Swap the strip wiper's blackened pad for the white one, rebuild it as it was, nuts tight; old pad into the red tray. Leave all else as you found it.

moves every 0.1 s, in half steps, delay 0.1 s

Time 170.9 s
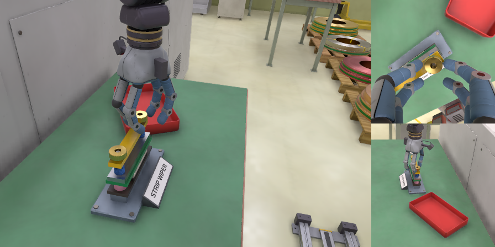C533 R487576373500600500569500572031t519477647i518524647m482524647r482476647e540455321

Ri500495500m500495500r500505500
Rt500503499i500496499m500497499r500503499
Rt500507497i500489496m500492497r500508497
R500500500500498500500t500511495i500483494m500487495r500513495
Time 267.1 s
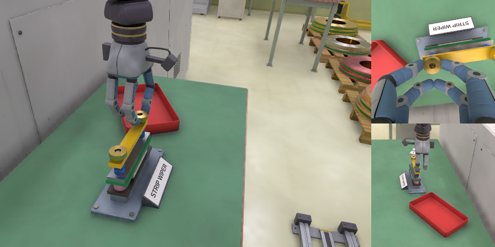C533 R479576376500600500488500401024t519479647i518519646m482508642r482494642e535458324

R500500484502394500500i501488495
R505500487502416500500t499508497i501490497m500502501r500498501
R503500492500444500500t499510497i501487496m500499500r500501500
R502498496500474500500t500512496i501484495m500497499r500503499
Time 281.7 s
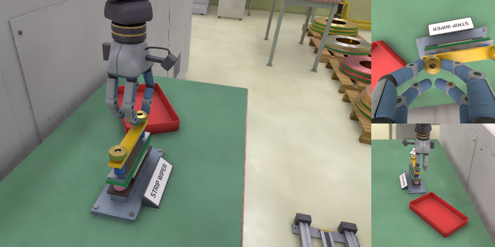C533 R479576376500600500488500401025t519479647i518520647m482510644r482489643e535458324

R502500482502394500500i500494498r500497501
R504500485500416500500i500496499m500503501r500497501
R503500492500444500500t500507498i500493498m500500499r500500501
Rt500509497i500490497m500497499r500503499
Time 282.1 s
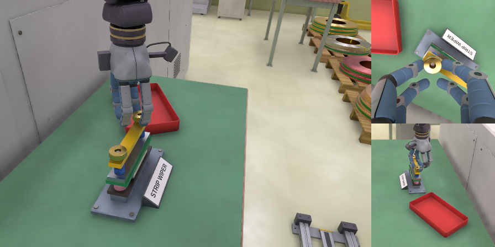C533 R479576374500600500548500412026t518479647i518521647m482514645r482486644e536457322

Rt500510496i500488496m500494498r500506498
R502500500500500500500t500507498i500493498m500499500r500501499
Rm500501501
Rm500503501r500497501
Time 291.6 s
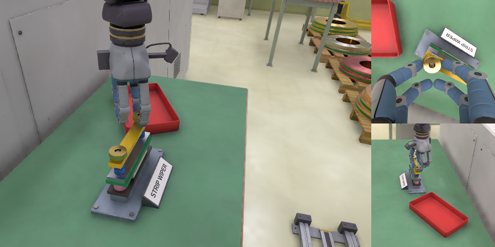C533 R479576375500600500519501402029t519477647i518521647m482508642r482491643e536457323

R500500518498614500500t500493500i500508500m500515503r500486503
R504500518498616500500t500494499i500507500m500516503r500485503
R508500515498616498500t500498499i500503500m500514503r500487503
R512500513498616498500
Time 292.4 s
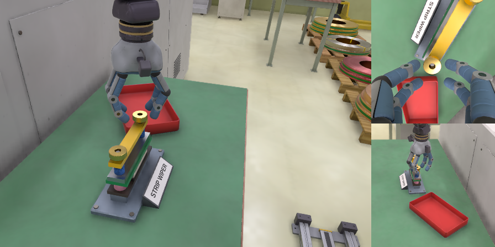C533 R482576380500600500403500476041t519471646i518528647m482527646r482473647e536458326

R518500498498616500500
R516500496498616498500
R515500492500614498500
R513500488500614500500
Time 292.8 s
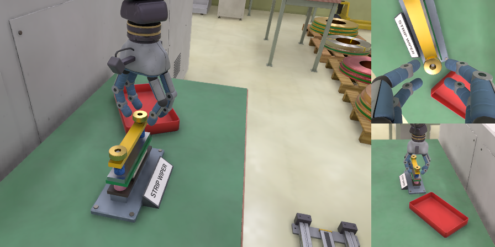C533 R486576380500600500416500554041t519471646i518528647m482528646r482472647e538457325

R510500485500616500500
R507500487498592500500
R503502494498548500500
R502500498500514500500
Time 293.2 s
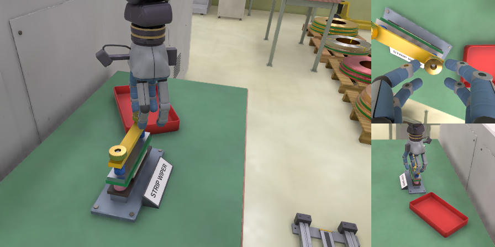C533 R487576377500600500470500595041t519471646i518528647m482528646r482472647e540456324

R500500500
hold
hold
Rt499503500i500496500m500497500r500503500
Rt499506500i500494500m500494500r500505500
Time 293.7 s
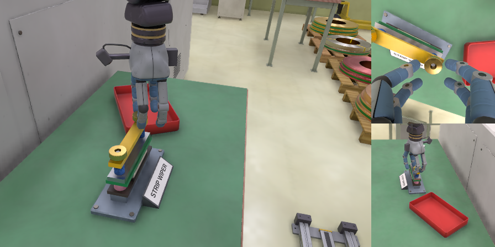C533 R488576377500600500472500596040t519472646i518527647m482527646r482472647e540456323

Rt500509500m500496500
Rt500504500i500494500m500496500r500505500
Rt500504500i500495500m500496500r500505500
Rt500499500i500499499m500496500r500505500
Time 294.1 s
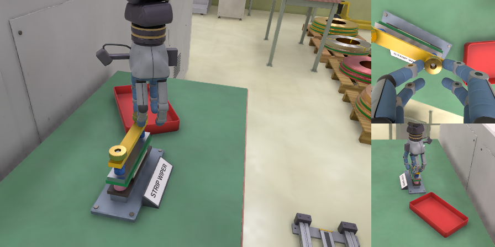C533 R488576377500600500472500596028t518479646i518523647m482523646r482478647e540456323

Rt500501500i500497499m500499500r500501500
Rt500505498i500491497m500495498r500506498
Rt500510497i500484495m500489496r500511496
Rt500512496i500481493m500486495r500515494
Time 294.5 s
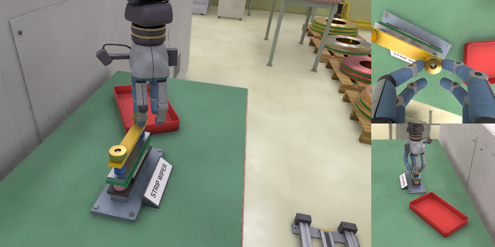C533 R488576377500600500472500596025t518480646i518521647m482517645r482485645e540456323

R500500500500496500500
R500500502500486500500t500512496i500480493m500493498
R498500504500468500500r500502499
R497498506500448500500
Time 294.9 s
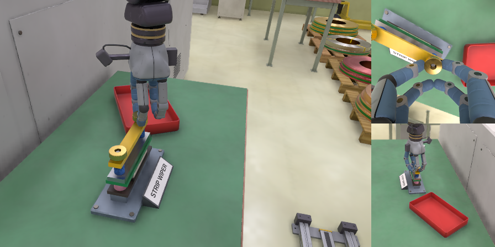C533 R487576377500600500462500592024t519481646i518521647m482507642r482494641e540456324

R495498509500428500500t500511496i500481493m500498499r500502500
R493500511500412500500
R489500509502400500500t499510497i500483494m500499500r500501500
R485500508502394502500i500484495m500501500r500500501
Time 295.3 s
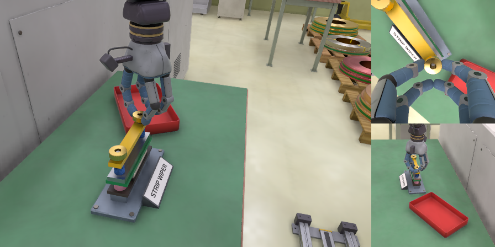C533 R486576379500600500423500564024t520480646i518520647m482507642r482494642e539457325

R485500506502394502500t499509497r500499500
R487500506500394500500i501486496m500502501r500498501
R484500502502394500500t499508498i501488497m500503502r500497501
R484498502502394500500t499507498i501490497r500497501
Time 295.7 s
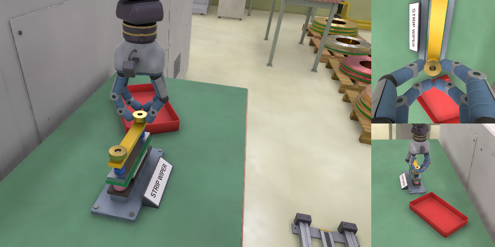C533 R483576380500600500400500496023t520480646i518519647m482509643r482492643e537458325

R484498498502394502500t499507498i501490497m500503501r500497501
R485500494500394500500t499506498i501491497m500503501r500497501
R487500491500396500500t499505498i501493498m500504501r500496501
R490500487500396500500i501494498m500504501r500496501
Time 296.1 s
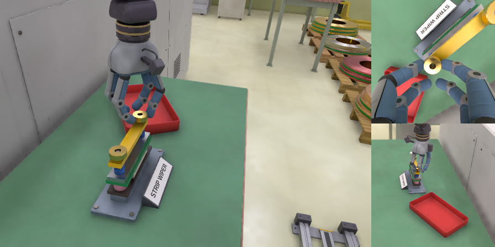C533 R480576379500600500435500424025t519479647i518520647m482513644r482489644e535458325

R492498487502394502500t499506498i501491497m500501500r500499500
R492500485502394502500t499510497i501487496m500495498r500505499
R498500484502394500500t499511496i501485495m500493497r500507498
R500500484500396500500t499512496i501484494m500493497r500507497
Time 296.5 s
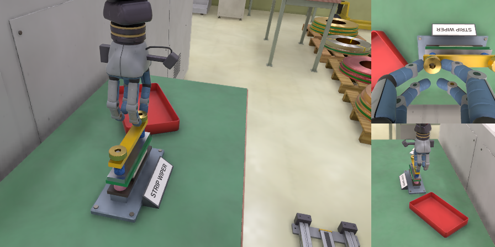C533 R479576376500600500503500400024t519479647i518520647m482511643r482490644e535458324

R502500486500404500500t500512496i501484494
R505500487500422500500t500511496i501485494r500502499
R505500491500446500500t500510497i501485495m500500501r500499501
R504500496500474500500i502487496m500501501
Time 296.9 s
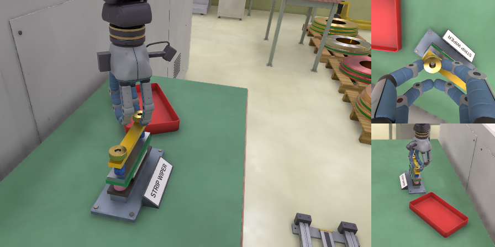C533 R480576373500600500555500417024t519479647i518519647m482508642r482493642e536457322

Ri502488496r500499501
Rt499509497i502489496m500502500r500498500
Rt499508497i502490497m500503501r500497501
R500500500500502500500t499504499i501495499m500501501r500499501
R498500502500508500500t501500500i500499500m500499500r500501500
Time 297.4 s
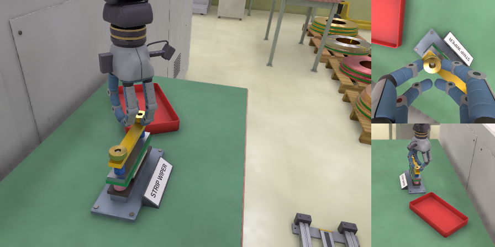C533 R480576373500600500558500418024t519479647i518519647m482510643r482491643e536457322

R498500502500520500500t501500500i500501500
R496500504500536500500t500499500m500500499r500500499
R497500508500560500500i500501500
R498500514498588500500t500499500m500502500r500498500
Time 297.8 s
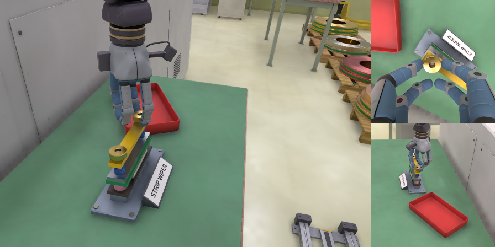C533 R479576374500600500535500406028t519477647i518521647m482509643r482491643e536457323

R500500516498606500500t500495500i500505500m500506501r500494501
R500500518498614500500t500492499i500507499m500514502r500485502
R504500518500616500500t499495500m500515503r500485503
R508502517500616500500t499499500m500512503r500487503
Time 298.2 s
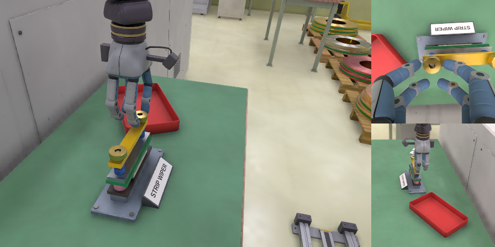C533 R479576378500600500460500408040t519470647i518527646m482520645r482480645e535458325

R512502513500616500500i500501500m500507502
R513500511498616500500m500504501r500496501
R515498508498616500500
R517500506498616498500
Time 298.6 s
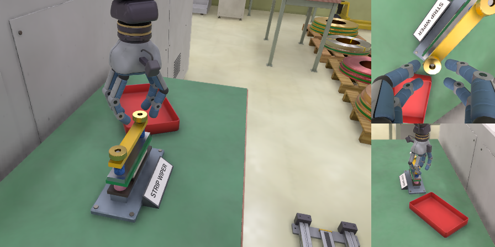C533 R482576380499600500406500466040t518472647i518528646m482527647r482473647e537458326

R518502502498616498500r500499500
R518502498500616500500
R515500494500616500500
R515500490500616500500
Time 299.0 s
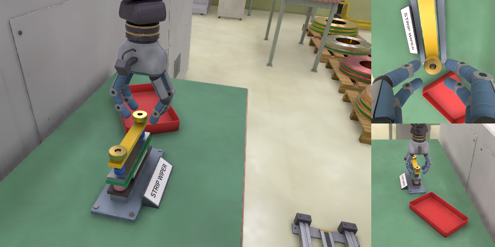C533 R485576380500600500407500536040t518472647i518528646m482528647r482472647e538457326

R513500488498616500500
R511498487498616500500
R506500485498616500500
R504500481500616500500
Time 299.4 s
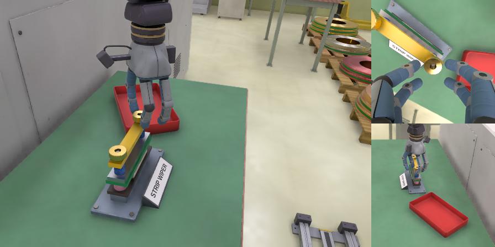C533 R488576377500600500471500596040t518472647i518528646m482528647r482472647e540456323

R500500482500616498500
R498500482498616498500
R494502485498616500500
R490500485500616500500
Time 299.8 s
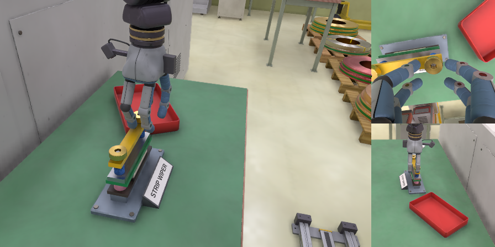C533 R487576374500600500541500591040t518472647i518528646m482528647r482472647e540455322

R486500487500616500500
R485500490500616500500
R485500494498616500500
R484500498498616500500
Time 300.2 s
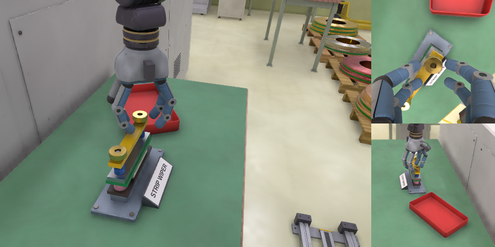C533 R484576371500600500597500523040t518472647i518528646m482528647r482472647e539455321

R482500500498616500500
R482500502500616500500
R486500504500592500500
R492500503500548500500
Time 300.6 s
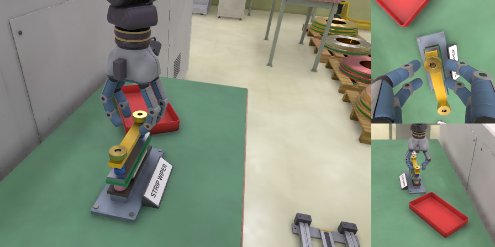C533 R481576372500600500589500455040t518472647i518528646m482528647r482472647e537456321

hold
hold
hold
Rt500505499i500497500m500497500r500503500
Rt500506499i500494500m500495500r500505500
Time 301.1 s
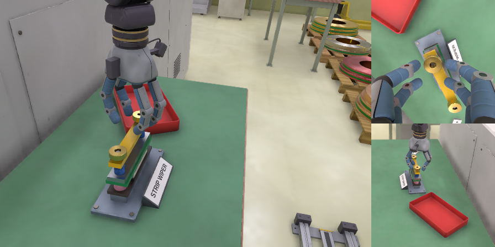C533 R481576372500600500583500445039t518472647i518527646m482527647r482472647e537456321

hold
Rt500505500i500496500m500495500r500505500
Rt500504500i500496500m500495500r500505500
Rt500504500i500496500m500495500r500505500
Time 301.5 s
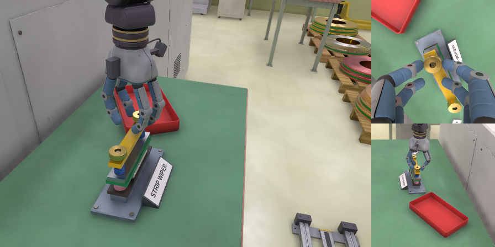C533 R481576372500600500583500445028t518479646i518522646m482521647r482478647e537456321

Rt500502499i500496499m500496499r500504499
Rt500506498i500490497m500492497r500508497
Rt500510496i500484494m500487494r500513494
Rt500511496m500488495r500512495
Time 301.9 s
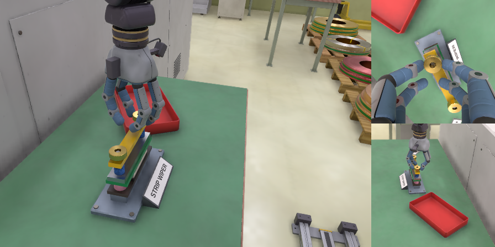C533 R481576372500600500583500445025t518480646i518521646m482513644r482487644e537456321

R502500500500496500500t500512496i500483494m500490497r500510497
R502500500500486500500m500495499r500505499
R504500500500470500500
R508500497500450500500
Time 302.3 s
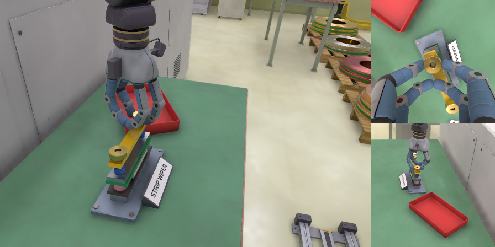C533 R481576372500600500589500454024t518480646i518520646m482507642r482493642e537456321

R512500497500426500500
R516500498500402500500
R516500500502388500500
R517500504502382500500
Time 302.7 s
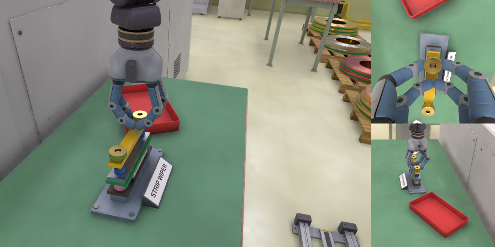C533 R484576371500600500599500514024t519480646i518520646m482507642r482493642e539455321

R517498506502380500500
R513498511500380500500m500498499r500502499
R512500515500380500500
R508500517500382500500t500510497i500485495m500499500r500501500
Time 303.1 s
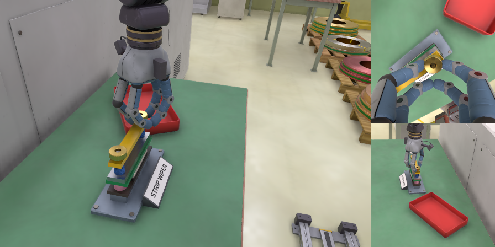C533 R487576373500600500565500576024t519481646i518521646m482507642r482493642e540455321

R508500515500380500500t499510497
R502500516500380502500t499509497m500500501r500500501
R500500516502380502500i501486496r500499500
R500500516502382500500t499507497i501488496m500502500r500498500
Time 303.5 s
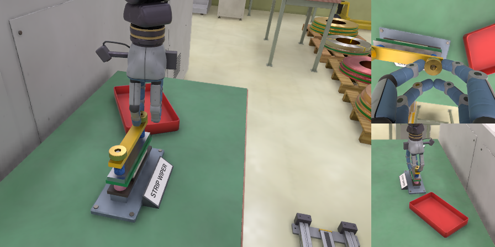C533 R487576376500600500488500599024t519481646i518521646m482507643r482493643e540455323

R492500515502382500500t499506498i501490497m500503501r500497501
R489500513500380500500t499505498i501491497m500504501r500496501
R487500512500380500500t499507498i501489497m500502501r500499501
R483500508502380500500t500509497i501486496m500498499r500502499
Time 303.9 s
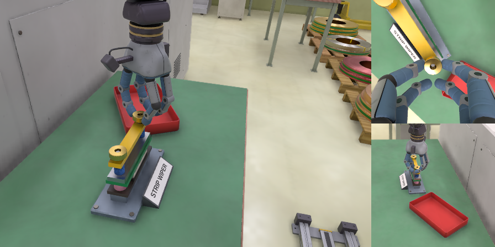C533 R485576379500600500413500550025t519480646i518521646m482510644r482489644e538457325

R483500506502380500500t500510497i501484495m500495498r500505498
R482500500502382500500i501485495
R482500500502382500500i501487495m500498499r500502499
R482498498502382502500t498509497i501489496m500501500r500499500
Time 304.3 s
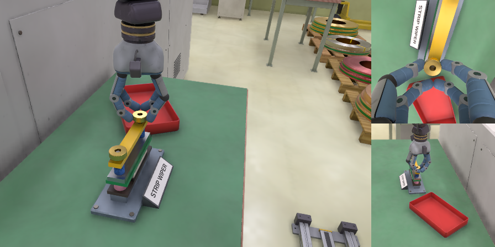C533 R482576380500600500405500470024t520480647i518520646m482507642r482493642e536458326

R485500492500380500500t499508497i502490497m500503501r500497501
R485498490500380502500t499507497i502492497m500503501
R488500483500380500500t499506498i502492498m500504502r500496502
R490498485502382502500t499508497i502489496m500501500r500500501
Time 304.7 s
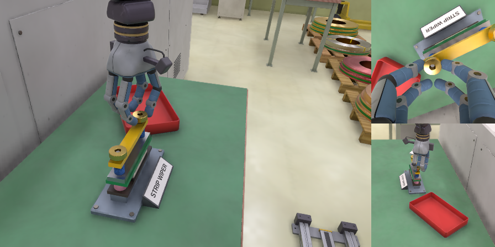C533 R480576378500600500449500414025t519479646i518520646m482509643r482490643e535458325

R496500482502382500500t499510497i502488496m500497499r500503499
R502500482500382500500t499512496i502486495m500494498r500506498
R502500484500394500500t499513495i502484494m500494497r500506497
R504500485500416502500t499512496i502485495m500496498r500503498
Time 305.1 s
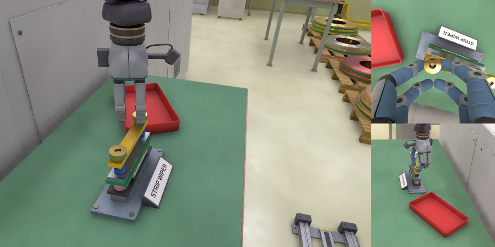C533 R479576374500600500536500407024t519480646i518520646m482507642r482493642e536457323

R503500490500444502500t499511496i502486495m500499499r500501499
R501500494500472500500t500510497i502487496r500499500
Ri502488496m500501500
R500500500i502488496
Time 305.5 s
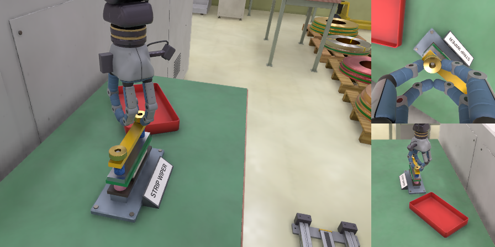C533 R480576373500600500558500419024t519479647i518519646m482507642r482492642e536457322

Ri502488496
R500500500500504500500t499505498i501494498
R500500502500510500500t499500500i500499500m500499500
R498500502500520500500t500499500i500501500m500500499r500499500
R496500504500534500500m500501500
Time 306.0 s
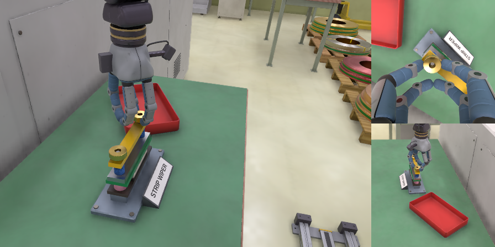C533 R479576373500600500552500415027t518478647i518521646m482507642r482492642e536457322

R497500508500560500500t501499500i500501500r500498500
R498500514500588500500t500499500i500501500m500502501r500498500
R500500516498608500500t500495500i500505500m500506501r500494501
R500500518498616500500t500493500i500507500m500515503r500486503
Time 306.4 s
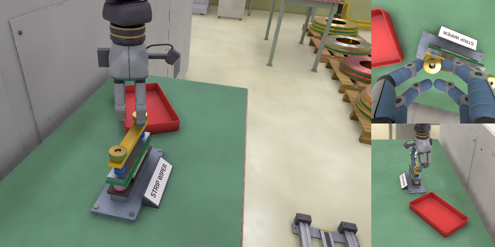C533 R479576376500600500499500400030t519476647i518522646m482510642r482489642e535458324

R504500518498618500500t500495499m500516503r500485503
R508502517500618498500t500499500i500503500m500513503r500487503
R512502515500618498500m500508502
R513500511498618500500r500496501
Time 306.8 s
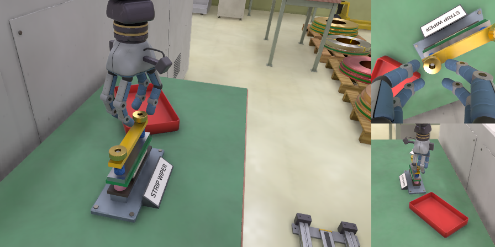C533 R480576379500600500426501433040t519472647i518528647m482525646r482474646e535458325

R517498508498618500500
R517500504500618500500
R518502500500618500500m500501500
R518500498500618500500
